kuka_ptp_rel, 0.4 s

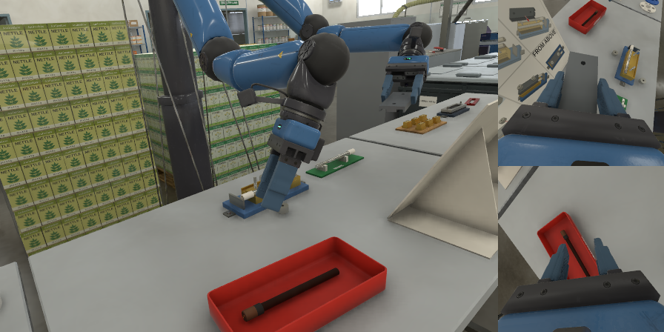R joints 32 30 66 -29 -100 -68, 470 -579 155, -30 -37 -88, -55 82 -16, 46. L joints -13 42 48 54 -86 92, 625 -93 224, -12 -80 -59, -99 14 0, 58. Torso joints 841. Base. Camera 667 -1016 390, -43 83 -35, 90 43 -8

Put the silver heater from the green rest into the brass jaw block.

R: PTP_REL {A1 -4.24, A2 -8.68, A3 14.84, A4 14.50, A5 -8.04, A6 28.63}
L: PTP_REL {A1 0.04, A2 -0.03, A3 0.06, A4 0.02, A5 -0.04, A6 -0.01}
L: GRIP(45.0)
